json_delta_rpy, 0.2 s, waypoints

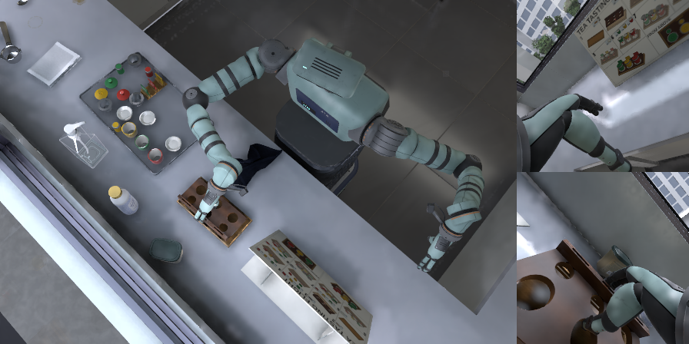R 621 -45 54, 17 0 -99, 98 3 17, 51, tips 13 7 105, 18 70 105, 3 70 105. L 253 563 144, 0 -1 -100, -94 -34 0, 81, tips 13 10 103, 18 -89 104, 3 -89 105. Base. Camera 781 306 1479, -26 -22 -94, -68 73 2

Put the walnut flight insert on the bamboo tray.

{"right": {"position": {"x": -0.3, "y": -0.1, "z": -0.1}, "rotation": {"roll": 0.0, "pitch": -0.2, "yaw": 0.0}, "grip": 0.45, "thumb": {"thumb_x": 2.0, "thumb_y": 28.8, "thumb_z": -5.1}, "index": {"index_x": -1.2, "index_y": -18.0, "index_z": -2.1}, "middle": {"middle_x": 0.1, "middle_y": -9.1, "middle_z": -1.4}}, "left": {"position": {"x": -0.1, "y": -0.3, "z": 0.2}}, "base": {"forward": 0.0, "left": 0.1, "turn_left": 0.0}}
